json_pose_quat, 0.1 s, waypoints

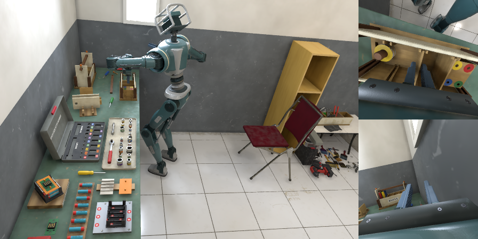R 397 -326 287, 94 29 20, 29 -96 0, 31. L 356 115 95, 0 0 -100, -54 84 0, 15. Base. Camera -745 1898 1143, 26 -79 -56, -92 -39 11
{"right": {"position": [0.397, -0.326, 0.287], "rotation": [0.115, -0.624, -0.094, -0.767], "gripper": 0.031}, "left": {"position": [0.356, 0.115, 0.095], "rotation": [0.001, 0.284, -0.959, 0.000], "gripper": 0.015}, "base": [0.000, 0.000, 0.000]}

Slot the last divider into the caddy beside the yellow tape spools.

{"right": {"position": [0.397, -0.327, 0.287], "rotation": [0.118, -0.627, -0.094, -0.764]}, "left": {"position": [0.366, 0.128, 0.133], "rotation": [-0.003, 0.284, -0.959, 0.001], "gripper": 0.018}}
